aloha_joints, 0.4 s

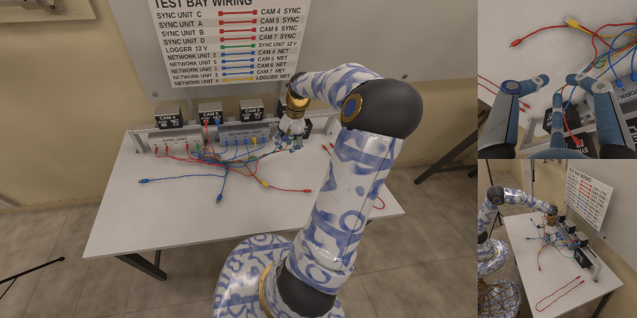R joints 36 27 29 95 -16 62 -29, 514 -120 975, -2 -2 -100, 89 45 -2, 32, tips 0 -24 147, 21 12 147, -21 13 147. Torso joints 505. Base. Head -8 50. Camera 16 140 1525, 64 -9 -77, -14 -99 0
[0.620, 0.475, 0.499, 1.660, -0.275, 1.088, -0.498, 0.23, 0.000, -0.024, 0.147, 0.021, 0.012, 0.147, -0.021, 0.013, 0.147, 0.505, 0.000, 0.000, 0.000, -0.140, 0.872]

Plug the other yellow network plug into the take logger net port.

[0.481, 0.419, 0.390, 1.811, -0.236, 0.969, 0.047, 0.23, 0.000, -0.024, 0.147, 0.022, 0.012, 0.146, -0.021, 0.012, 0.147, 0.505, 0.000, 0.000, 0.000, -0.140, 0.872]
